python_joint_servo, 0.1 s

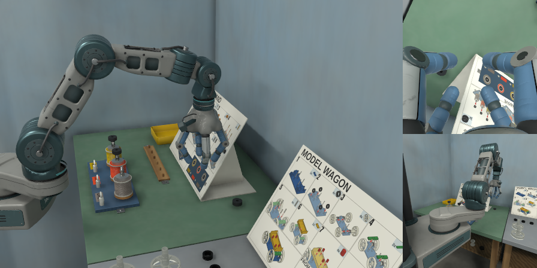R joints 28 -39 27 82 -11 71 -76, 621 39 977, -3 6 -100, -13 99 6, 54, tips 0 -36 157, 37 0 157, 0 37 157, -37 0 157. Torso joints 570. Base. Camera 579 -1131 1544, 3 92 -39, 100 -4 0
arm.servo_j([0.482, -0.683, 0.479, 1.428, -0.197, 1.248, -1.319])
arm.gripper.move(0.054)
arm.move_thumb(0.000, -0.036, 0.157)
arm.move_index(0.037, 0.000, 0.157)
arm.move_middle(0.000, 0.037, 0.157)
arm.move_ring(-0.037, 0.000, 0.157)
torso.move(0.570)
base.move(0.000, 0.000, 0.000)

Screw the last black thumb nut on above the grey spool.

arm.servo_j([0.429, -0.574, 0.670, 1.139, -0.264, 1.337, -1.663])
arm.move_thumb(0.000, -0.037, 0.157)
arm.move_ring(-0.038, 0.000, 0.157)
